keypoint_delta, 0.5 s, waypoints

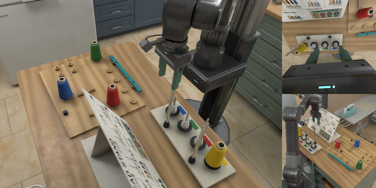R 104 482 539, 1 100 -1, -49 1 87, 60. Base. Camera 764, 3 72 70, 100 -4 0

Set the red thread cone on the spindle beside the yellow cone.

R347571606500501504496499502 B500500500
